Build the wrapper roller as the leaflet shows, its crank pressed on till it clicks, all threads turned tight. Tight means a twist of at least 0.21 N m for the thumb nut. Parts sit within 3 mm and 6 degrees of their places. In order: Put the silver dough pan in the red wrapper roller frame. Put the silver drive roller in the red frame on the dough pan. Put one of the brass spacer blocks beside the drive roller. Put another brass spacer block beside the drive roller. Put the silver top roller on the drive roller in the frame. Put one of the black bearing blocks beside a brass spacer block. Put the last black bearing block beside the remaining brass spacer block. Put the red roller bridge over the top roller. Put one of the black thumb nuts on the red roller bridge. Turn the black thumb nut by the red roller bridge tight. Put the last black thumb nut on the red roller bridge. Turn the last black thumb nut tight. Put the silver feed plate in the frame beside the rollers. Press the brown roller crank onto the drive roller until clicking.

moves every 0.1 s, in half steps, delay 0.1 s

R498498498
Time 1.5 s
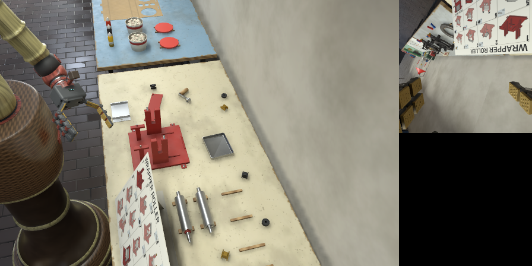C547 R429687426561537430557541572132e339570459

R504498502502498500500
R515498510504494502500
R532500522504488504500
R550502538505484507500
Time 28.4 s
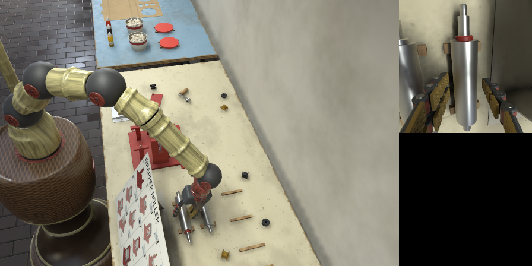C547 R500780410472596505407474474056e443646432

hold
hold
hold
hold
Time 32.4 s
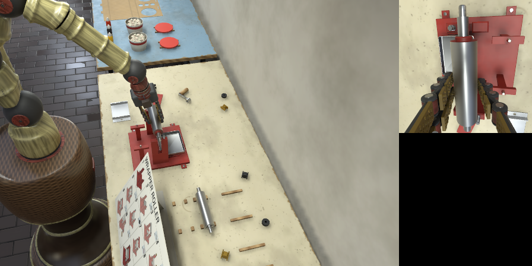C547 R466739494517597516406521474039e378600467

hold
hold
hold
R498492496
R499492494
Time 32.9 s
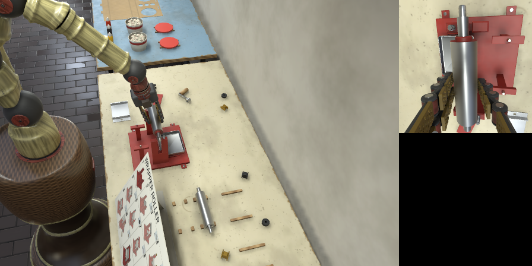C547 R466739494517597516406521474039e379600467

R499492494
hold
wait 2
R498494498
R498498496502502500500
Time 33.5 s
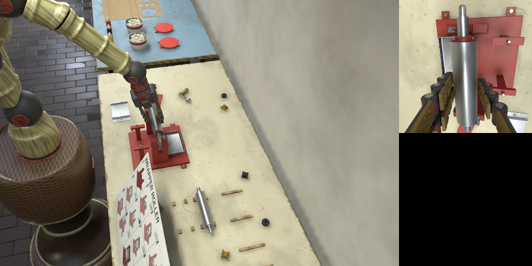C547 R466739493517597516406521474039e379600467

R498500496
R498502498
R498502498
R498502498
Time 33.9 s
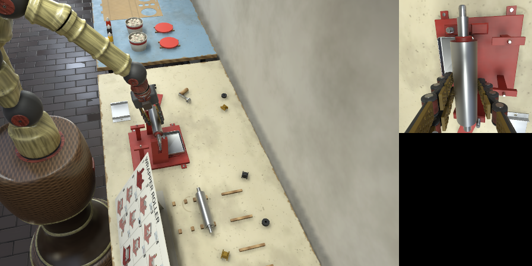C547 R466741493516597517405520475039e380601467

R498502498
R496502498
R496502498
R498502498
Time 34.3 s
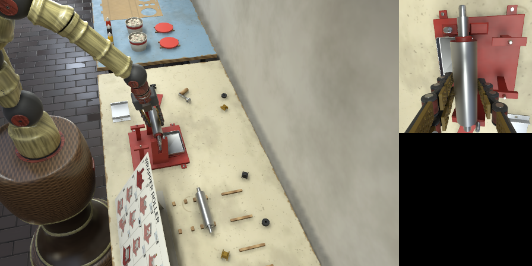C547 R466743493516597517405520475039e382602467

hold
hold
hold
hold
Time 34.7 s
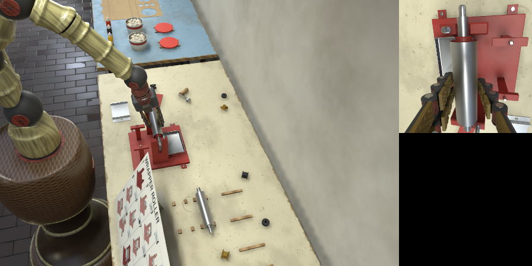C547 R466744493516597517405520475039e382602467

R498500496
R498512496
R498528498
R498540498
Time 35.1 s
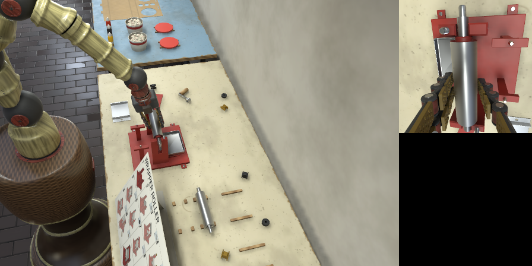C547 R466747493517597517405520475039e385604468

R496546498
R496544498
R496534498
R496524498
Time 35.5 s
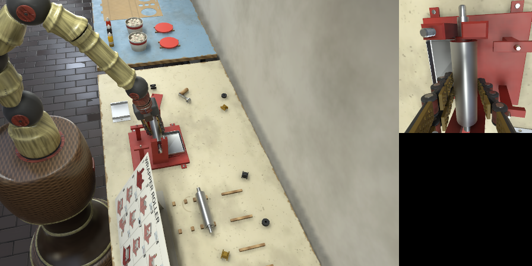C547 R466759493516597517405520475039e393608469

R498510498
R498502498
hold
hold
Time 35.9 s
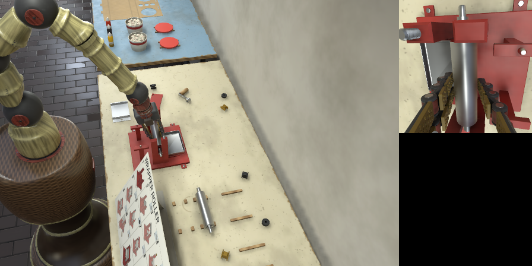C547 R466762493517597517405521475039e394610470

hold
hold
R498498498500500500523
hold
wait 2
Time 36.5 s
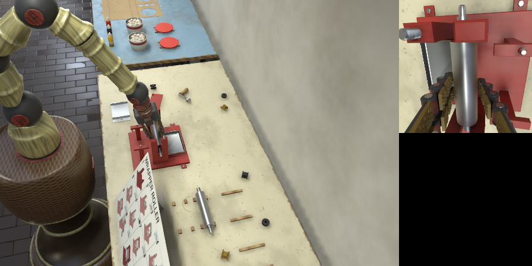C547 R466762493517597517405521475045e395610470

hold
hold
hold
hold
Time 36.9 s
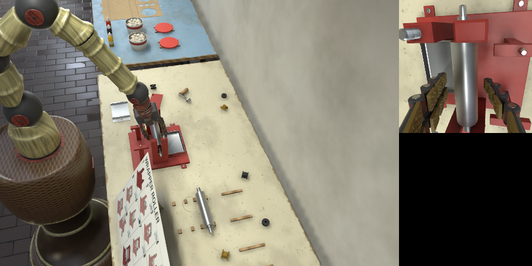C547 R466762493517597517405520475062e395610470

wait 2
R498484498
R498468500
R506448505500498496500
R515434512501498494500
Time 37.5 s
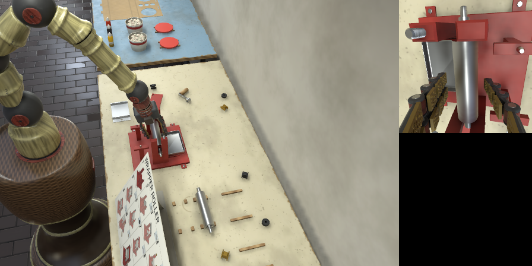C547 R466758494517597517406521475062e391607469

R531434528499496492500
R551446546497492488480
R572466562496490481500
R582482573496488477500
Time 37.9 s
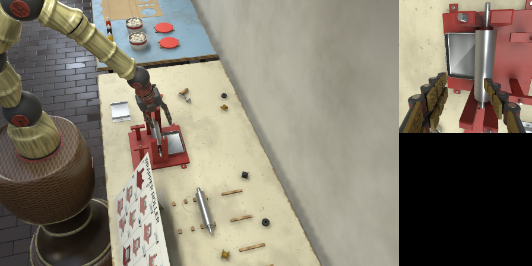C547 R475745501524596516409528470062e389604472

R588490580496486477500
R590492580496486477500
R588498580498486482500
R586502580500486486500
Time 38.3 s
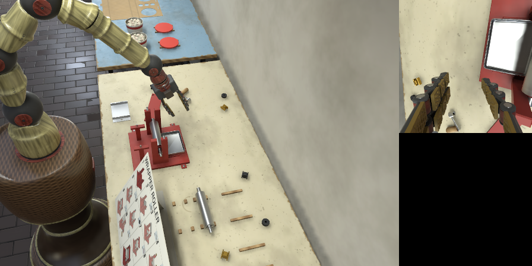C547 R495744519537592516417540460046e401609481

R588510580497486492500
R588514580494486495500
R586520578486486498500
R582524573479488504500
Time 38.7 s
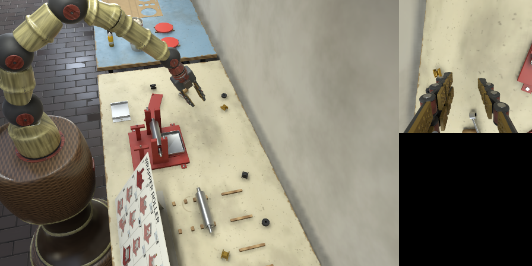C547 R514747537539591515424541450042e416620492

R573526564473492507500
R564526555471494509500
R557524551471494509500
R551522544473494507500
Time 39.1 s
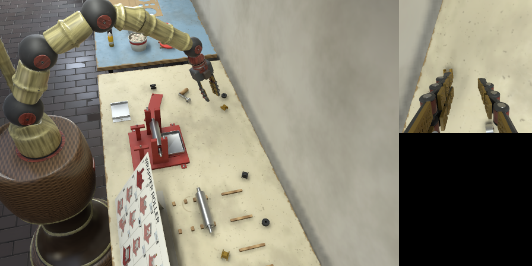C547 R530754552532595498425523438042e431638507

R546524541475494507500
R542526537477496508500
R537528532479496508500
R528530523483496506500
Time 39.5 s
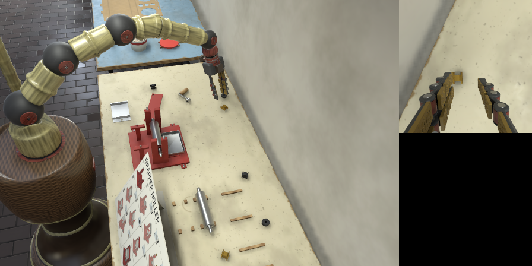C547 R540760562525595480426505433042e442661520

R515524512
R504514502498500500500
R498500498500500498500
hold
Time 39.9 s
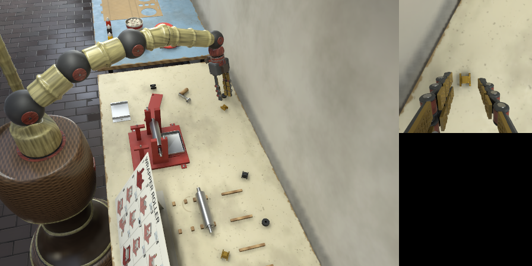C547 R544765564523594475427499432042e444671523

hold
hold
hold
R496496496
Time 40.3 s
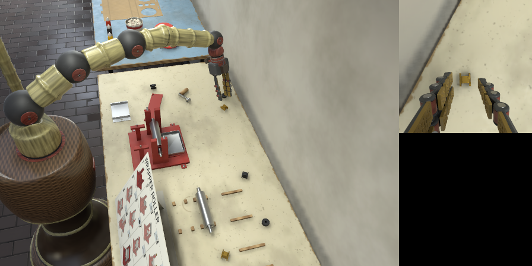C547 R544765565523594475427499432042e444671523

R494494495
R494494495
hold
hold
